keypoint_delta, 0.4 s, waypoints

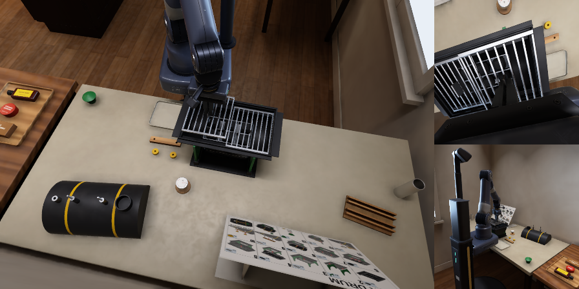R -16 663 477, 0 100 0, -98 0 20, 3. Base. Camera 1630, 1 88 47, 100 -1 0

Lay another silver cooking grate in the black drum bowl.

R500505500495501500504501498 B500500500
